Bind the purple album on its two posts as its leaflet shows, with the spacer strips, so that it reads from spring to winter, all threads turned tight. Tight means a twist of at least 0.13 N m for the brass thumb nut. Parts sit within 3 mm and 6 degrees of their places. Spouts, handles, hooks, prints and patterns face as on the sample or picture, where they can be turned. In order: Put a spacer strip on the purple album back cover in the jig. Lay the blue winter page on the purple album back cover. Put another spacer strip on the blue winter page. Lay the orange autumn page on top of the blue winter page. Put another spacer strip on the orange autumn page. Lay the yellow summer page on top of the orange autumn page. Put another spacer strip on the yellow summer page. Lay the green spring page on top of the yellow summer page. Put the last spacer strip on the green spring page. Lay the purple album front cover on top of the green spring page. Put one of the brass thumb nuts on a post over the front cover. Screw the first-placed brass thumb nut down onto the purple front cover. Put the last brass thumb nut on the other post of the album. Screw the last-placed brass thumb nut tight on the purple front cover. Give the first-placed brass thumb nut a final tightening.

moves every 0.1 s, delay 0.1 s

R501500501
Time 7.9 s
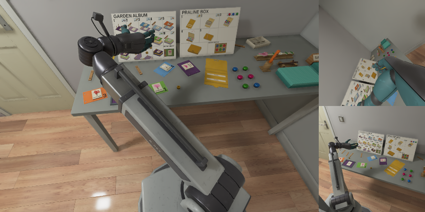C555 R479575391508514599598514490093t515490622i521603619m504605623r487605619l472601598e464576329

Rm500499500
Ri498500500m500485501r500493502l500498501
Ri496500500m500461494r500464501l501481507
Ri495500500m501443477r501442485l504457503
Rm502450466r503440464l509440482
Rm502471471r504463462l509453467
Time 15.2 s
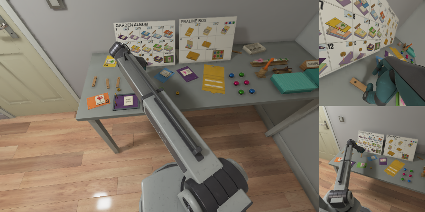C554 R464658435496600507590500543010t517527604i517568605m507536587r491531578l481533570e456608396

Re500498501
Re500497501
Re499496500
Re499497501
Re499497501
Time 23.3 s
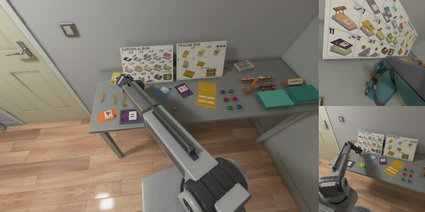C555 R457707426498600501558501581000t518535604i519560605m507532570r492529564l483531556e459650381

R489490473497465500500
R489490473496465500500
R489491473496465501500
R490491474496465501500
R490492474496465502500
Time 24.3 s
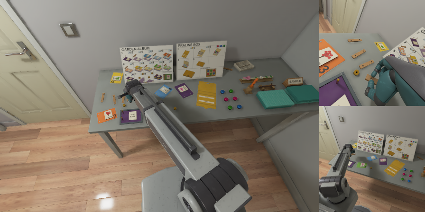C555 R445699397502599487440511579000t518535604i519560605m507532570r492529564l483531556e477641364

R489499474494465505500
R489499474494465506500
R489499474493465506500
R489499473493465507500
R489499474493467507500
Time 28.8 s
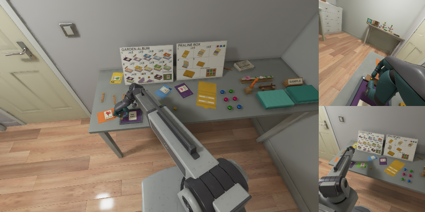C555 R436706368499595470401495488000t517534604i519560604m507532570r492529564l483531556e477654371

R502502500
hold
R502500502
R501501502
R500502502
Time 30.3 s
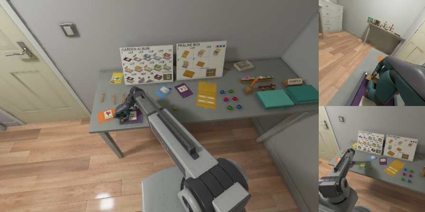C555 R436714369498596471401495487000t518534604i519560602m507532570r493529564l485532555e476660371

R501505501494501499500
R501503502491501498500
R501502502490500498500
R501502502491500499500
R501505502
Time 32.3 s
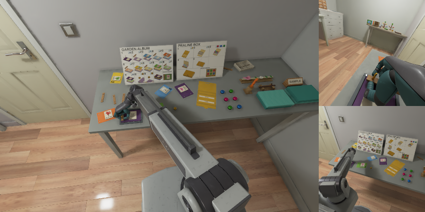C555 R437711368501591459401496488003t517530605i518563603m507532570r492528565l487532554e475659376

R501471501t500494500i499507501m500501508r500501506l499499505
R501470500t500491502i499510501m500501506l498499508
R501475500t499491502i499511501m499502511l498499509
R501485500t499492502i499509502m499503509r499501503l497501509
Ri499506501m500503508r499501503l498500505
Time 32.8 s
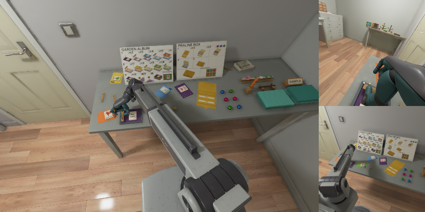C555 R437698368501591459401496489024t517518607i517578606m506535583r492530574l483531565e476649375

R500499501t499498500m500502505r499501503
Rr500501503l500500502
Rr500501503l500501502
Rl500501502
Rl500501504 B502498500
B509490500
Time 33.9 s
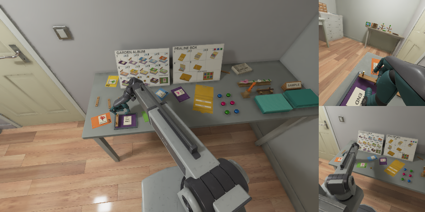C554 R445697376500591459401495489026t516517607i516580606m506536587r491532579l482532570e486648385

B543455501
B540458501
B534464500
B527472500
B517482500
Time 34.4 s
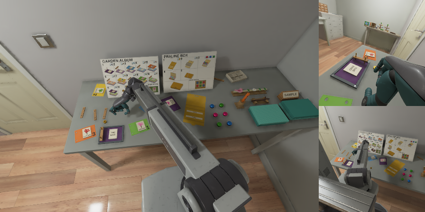C555 R441698372500591458401495489026t516517607i516580606m506536587r491532579l482532570e481649380

hold
hold
hold
hold
hold
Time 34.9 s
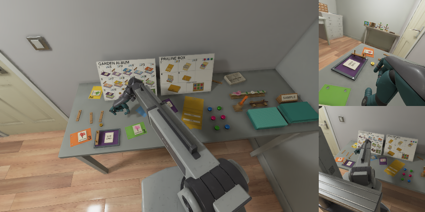C555 R439698368500591459401496489026t516517607i516580606m506536587r491532579l482532570e479648375

R511501508503495502500
R520503513505491504500
R518503512505492504500
R509501506
hold
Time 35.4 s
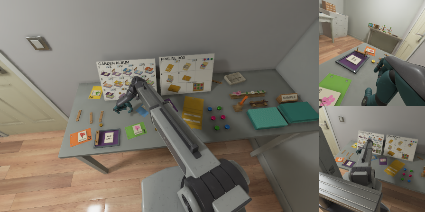C555 R445699372500593464402492480026t516517607i516580606m506536587r491532579l482532570e483649379

hold
hold
R501494500508499500500
R500489498517499500500t500502499i500498499
R499485495523500500500t501505498i501495499
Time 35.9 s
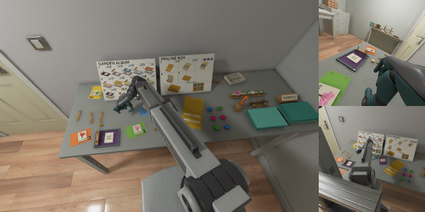C555 R445697372500597475403495478026t516517606i516579605m506536587r491532579l482532570e483645374

R495486492525501500500
R482493486518502500500t501504498i500495500
R469503479508503500500t501504499i500496501
R460510475502503500500t500505499i500496500
R458511473500503501500t501504500i501495500
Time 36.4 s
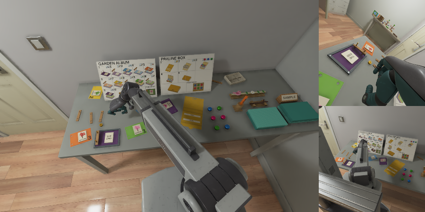C555 R434695365501600500402501481015t517524604i517572605m506536587r491532579l482532570e474640355

R457511473500504501500i501495500
R457510473500504501500t500502500i500495500
R458510473500504501500t500502500i500495500
R462510475499503501500t500502500i501495499
R470508481499503501500t500503500i501495499
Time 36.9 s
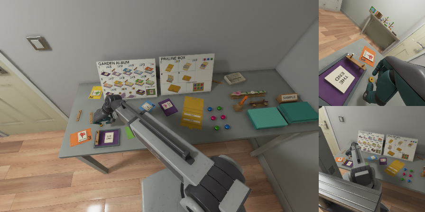C555 R412701351501600500401501487007t517528604i518565605m506536587r491532579l482532570e457644342

R478506487t500503500i501495499
R488503493t500503500i500495499
Rt500503500i500495499
Rt500503500i500495499
Rt500504500i501496499
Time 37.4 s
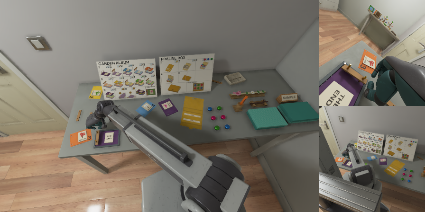C555 R406703347500600500401500489000t517533604i519557604m506536587r491532579l482532570e452646339

Rt500504500i501496499
Rt500504500
Rt500504500
Rt500504500i500499500
Rt500504500
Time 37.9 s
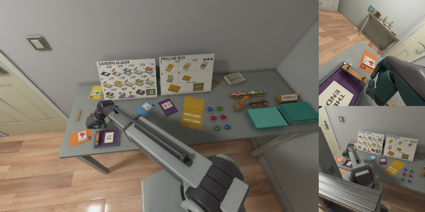C555 R406703347500600500401500489000t517539605i520553603m506536587r491532579l482532570e452646339

hold
Rt500503499
hold
Rt500499499i500499499
Rt501500498i501497498m500499498r500499497l500500498
Rm500498496r500499496l501500497
Rt501504497i501496497m500498496r500499496l501499497
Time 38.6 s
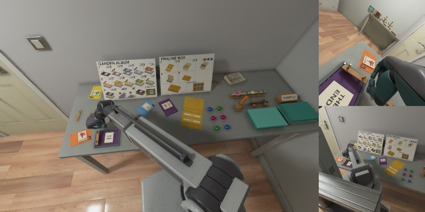C555 R406703347500600500401500489000t518540604i521552602m506535585r491531577l482532568e452646339

Rt500502499i500498499m500498496r500499496l501499496
Rm500499496r500499496
R500503501r500499496
R500508499500501500500m500500497r500499496l500500499
R501511499r500500497
R501511499500501500500r500500497
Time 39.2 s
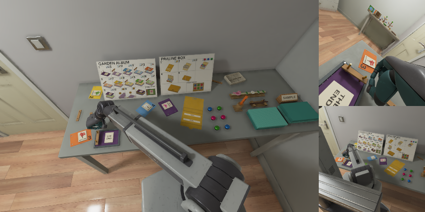C555 R406705347500600500401500490000t517540604i520552602m506534579r492529572l483531564e451648339

R501509501
R501507501
R501507501
R501507500
R500507501
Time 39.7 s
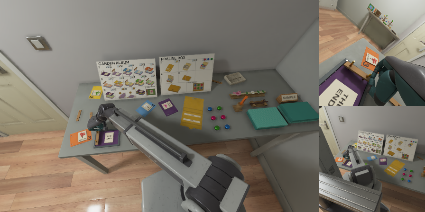C555 R406710347500600500400500490000t517540604i520552602m506534578r492530571l483531563e452652339

R500507501
R501507501
R501506501
R501505501
hold
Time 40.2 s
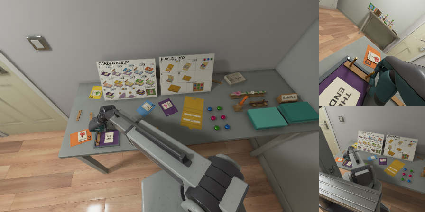C555 R406713347500600500400500490000t517540604i520552602m506534578r492530571l483531563e451655339

Ri500499499
hold
hold
R501490501t500499500i500501500m500500501r500500499
R501480501t499490503i498512503m500501503r500501502l500501502
R501473501t497481504i496523504r500501503l500501506
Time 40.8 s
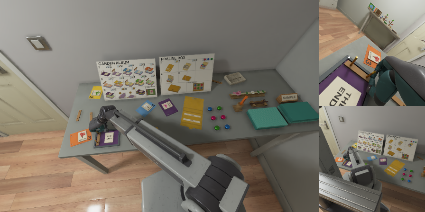C555 R406711347500600500400500490000t517540604i520553602m506534579r492530571l483531563e452652339

R505473503502499502500t498479503i496524503m500501503
R517474510507495507500m500501503r500501503l500501505
R530478517513492512500t500493499i499507500m500501503r499501503
R540480523518489516500t501497499m500501505
R545483526521488517500r500500501l500501502
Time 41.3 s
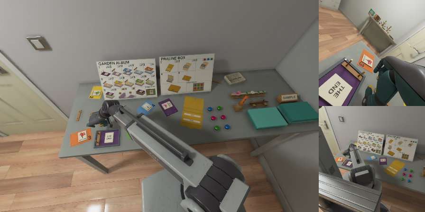C555 R414698352488598512402490482025t515517607i516579606m506535584r491532577l482532569e467644338

R547486528521488514500m500501502
R548488529520488510500
R547491530517488505500
R547495530515489501500
R545500531510490495500
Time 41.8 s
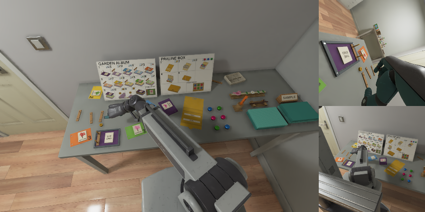C555 R436691367464585538412482456026t516516607i516579606m506536587r492532578l482533570e493644344

R545504531506490489500
R544508532500490485500
R544512533494489483500
R543515534489489482500
R542517534485489481500
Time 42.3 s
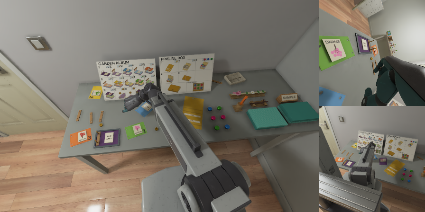C555 R459694382473590534421500439026t516516607i516579606m506536587r492532578l482533570e503642366

R540519532482489480500
R537519530481489481500
R530516525484491485500
R522512519488494489500
R512506510493497493500
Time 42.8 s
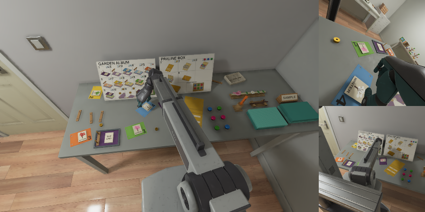C555 R478703395496600505434501425026t516516607i516579606m506536587r492532578l482533571e503648395

R505502504
R501500501499499499500
hold
hold
hold
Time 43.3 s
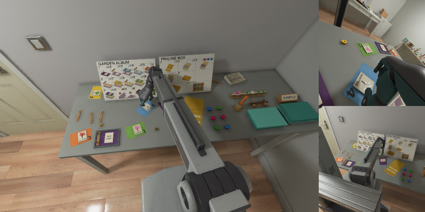C555 R480704396500600500435500424026t516516607i516579606m506536587r492532578l482533571e503648397

hold
R500511500
R499522501
R499527501
R500524501
R501519500
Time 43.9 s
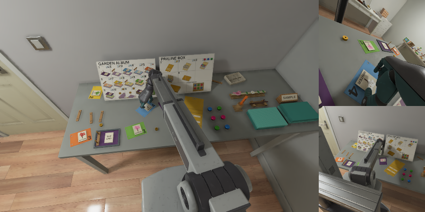C555 R480713396500600500435500424026t516516607i516579606m506536587r492532578l482533571e502657398

R501512501
R501506501
hold
hold
R500501501i500499500
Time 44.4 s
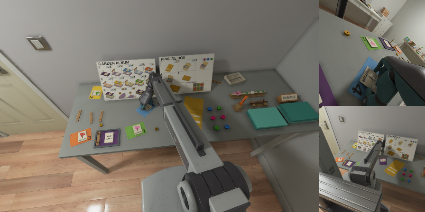C555 R479716397500600500435500424027t516517607i516580606m506536587r492532578l482533571e502659398

R500499501t500502500
Rt500505498
R501499500t500501500i500499500
Rt500502500i501495499m500499499r500499498l501500499
Rt500502500i501493498m500498496r500499496l501499496
Rt500504499
Rt500505499m500498496r500499496l501499496
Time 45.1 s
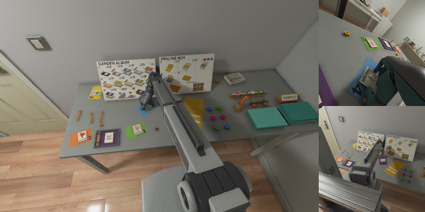C555 R480716396500600500435500424022t516518606i517577604m506535584r492531576l482532568e502658398

Ri501496500m500498496r500499496l501499496
Rt501506498i501495499m500498496r500499496
Rt501507498i501494499m500499496r500499496l501500496
Rm500499496r500499496l501500496
Rm500499496r500499496l501500496
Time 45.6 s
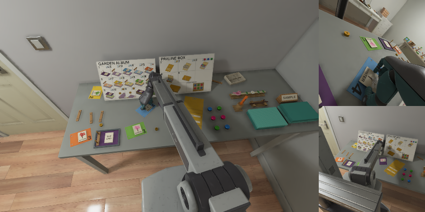C555 R480716396500600500435500424021t517519606i517577605m506533578r492529570l483531562e502658398

Rm501499496r500499496l501500497
R500498501m501500496r500500496l501500497
R500495501
R501492500i501493498m500500497r500500497
R501490500
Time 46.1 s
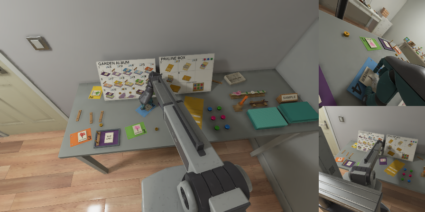C555 R479715396500600500435500424020t517520606i517577605m507532572r492529566l483531557e502657398

R501487501
R500487501
R501491500
R501497500
hold
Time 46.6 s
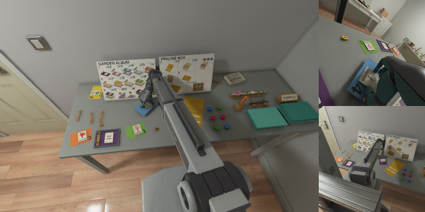C555 R480709396500600500435500424020t517520606i517577605m507532571r492528565l483531556e502653398

hold
hold
R491496491500503500500t499507498i501491497m500501499r499501498
R480492481500507500500t499508498i501490497
R471489472499511500500
R466488468499514500500l500500501
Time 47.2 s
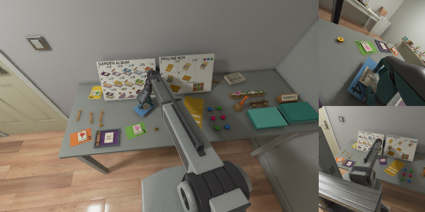C555 R474708391501600500431500428020t516519606i517577605m507533570r492529564l483531556e498650390

R463487465499515501500t501509498
R462487464499515501500
R462488464499515501500
R462490463499515501500
R462493463499516501500
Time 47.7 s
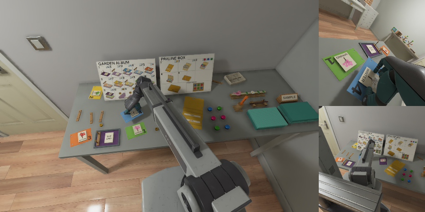C555 R455701373501600498414500449020t516519606i516577605m507533570r492529564l483531556e486645368

R461495463499516500500
R461496463499516500500
R461497464499515501500
R463499465499515501500
R465500467499514501500
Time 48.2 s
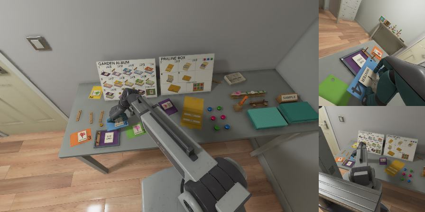C555 R435699354501600497403500474020t516519606i516577605m507533570r492529564l483531556e474643346

R472500473499511501500
R480499481500508501500
R490499491
R496500497500502500500
hold
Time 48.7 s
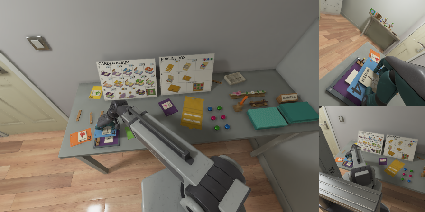C555 R424699343501600496401500489020t516519606i516577605m507533570r492529564l483531556e468643336

hold
R501499501500500501500
hold
hold
R501500501
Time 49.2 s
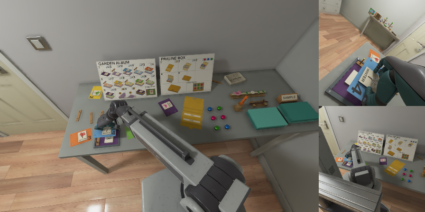C555 R423699343500600496401500489020t516519606i516577605m507533570r492529564l483531556e468643335

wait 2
R501501496499500500500
R500503491
R500503488
R501503489499499499500
R501504492
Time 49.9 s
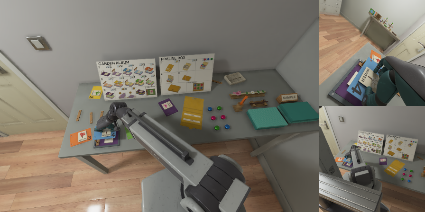C555 R423700339500600496401500489020t516519606i516577605m507533570r492529564l483531556e468644332

R500505495
R500504498
R501501500
hold
hold
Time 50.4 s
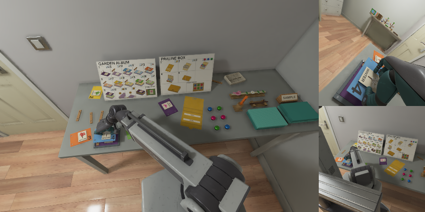C555 R423702337501600495401501488020t516519606i516577605m507533570r492529564l483531556e468645331

R500501501
R500503501
R501505501
R501505501
R501503501
hold
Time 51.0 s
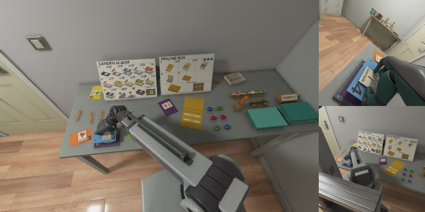C555 R423704337501600495401501488020t516519606i516577605m507533570r492529564l483531556e468647331

hold
R501501500500501500500
hold
R501501500
R500501502t500509498i502490497
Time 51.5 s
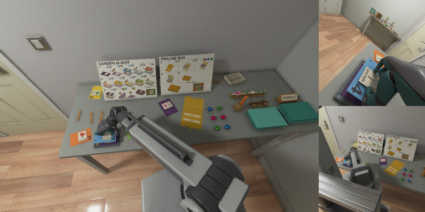C555 R423704337501600495401501489020t516519606i516577605m507533570r492529564l483531556e468647331

R500501502
R499501501
R500501500
R500501499
R501501500
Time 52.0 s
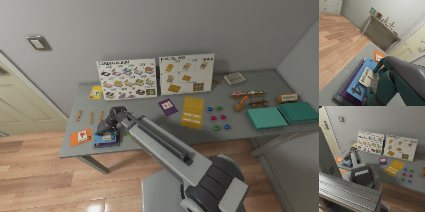C555 R423705337501600495401501489021t516519607i517576605m507533570r492529564l483531556e467647331

R502501500
R503500501
R502501502
hold
R500502502
